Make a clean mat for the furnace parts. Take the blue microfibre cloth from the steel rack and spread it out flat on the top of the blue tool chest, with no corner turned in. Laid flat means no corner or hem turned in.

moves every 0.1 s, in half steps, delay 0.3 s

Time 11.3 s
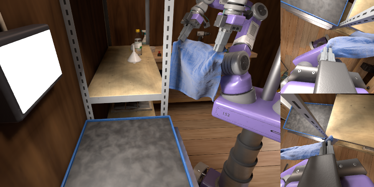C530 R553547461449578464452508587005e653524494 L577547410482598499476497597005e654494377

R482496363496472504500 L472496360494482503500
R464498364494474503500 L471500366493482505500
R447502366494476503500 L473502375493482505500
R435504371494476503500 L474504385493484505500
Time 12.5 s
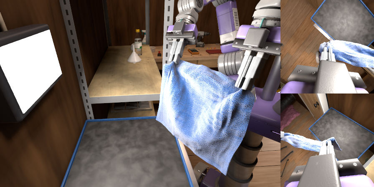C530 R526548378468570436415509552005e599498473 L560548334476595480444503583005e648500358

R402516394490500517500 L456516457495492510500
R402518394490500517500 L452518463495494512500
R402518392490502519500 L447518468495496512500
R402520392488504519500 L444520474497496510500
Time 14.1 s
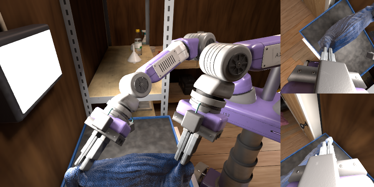C530 R467585312448555434416482551005e553539399 L524585316470593478430494571005e613532351

R490590618532502481500 L493592624520504484500
R489584624532504481500 L493584630518504486500
R489576628532506481500 L492576636515504487500
R491568632530506481500 L492568640515504489500
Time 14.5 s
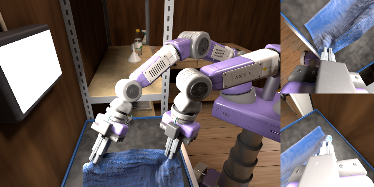C530 R465607335457576451414482548005e549538404 L522607340482598492430493571005e607540357

R490560636530506481500 L492560640513504491500
R491552632528506483500e482520518 L492552636511504495500
R492544620524506484500 L493544626508504497500
R492538600519506488500 L495538606506504499500
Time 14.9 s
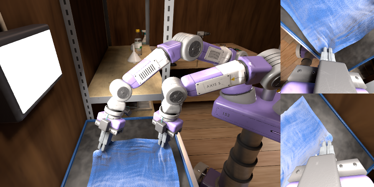C530 R463623363468590471413484548005e545541409 L520623367490599503431491571005e600549367

R494536576515506491500 L497536586506502499500
R497530552511504495500 L498532560
R497524530506502497500 L500526538
R499516512 L500518522502502500500
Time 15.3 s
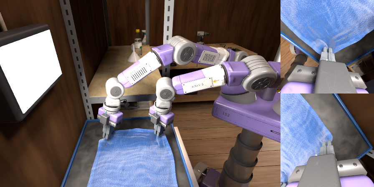C530 R461632387477597487414486549005e541546414 L518632391492599507432489573005e596558379

R500506504502500500500
hold
hold
hold
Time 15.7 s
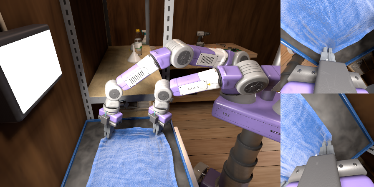C530 R461637393479597492414486550005e539549416 L518637397492599509433488573005e595564384

R500502500500500500525 L502500502502500500525
hold
R498500500
L500500500
hold
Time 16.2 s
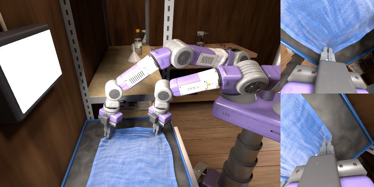C530 R461637393479598492414486550005e539549416 L518637398492599509433488573005e596563384

hold
R500500500500500500540 L502500500500500500540
R498500500500500502540 L504500500502500500540
R494496499502502502540 L506494501504500500540
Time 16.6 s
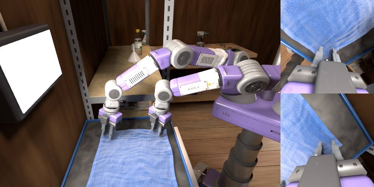C530 R461637393479598492414486550030e539550416 L518637398492599510433487573030e596563384

R492486499504504504536 L510488499506502499535
R500468498503504506500 L516468500510502499500
R512440499501502506500 L520440500512500499500
R526418501501502508500 L528420499512502497500
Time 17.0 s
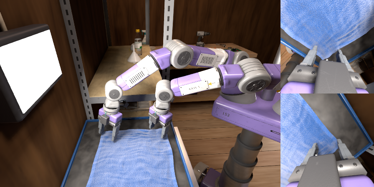C530 R460637393478597493415485550073e539550415 L519637398492599511433486573073e596561382

R540412502503504508500 L538414498514502497500e529426453
R546422501503504506500 L542420498514502497500
R540436500501504506500 L537436496512502497500
R530454501 L526454497510502497500
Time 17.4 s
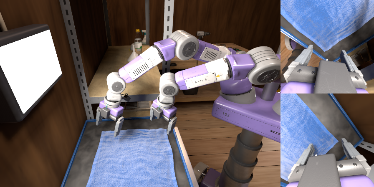C530 R462625393473596495417480552094e544538414 L523625397493598519434481572094e599548376

R518470504502502502500 L516470500
R508486501 L508484501
R504496500 L504496500502500500500
hold
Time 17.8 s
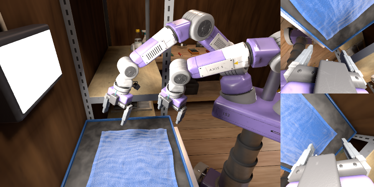C530 R471610393468595496419475554094e554522415 L531610397495596529434475571094e606536367

hold
L500500500
hold
hold
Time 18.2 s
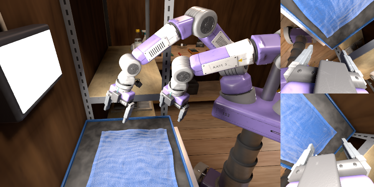C530 R472608393468595497420474554094e556520415 L532608397495595530434474571094e607534366

hold
hold
hold
hold
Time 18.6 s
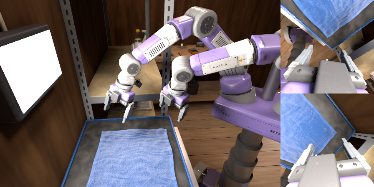C530 R472608393468595497420474554094e556520415 L532608397495595530434474571094e607534366

hold
hold
hold
hold
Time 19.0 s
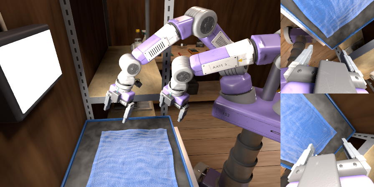C530 R472608393468595497420474554094e556520415 L532608397495595530434474571094e607534366

done
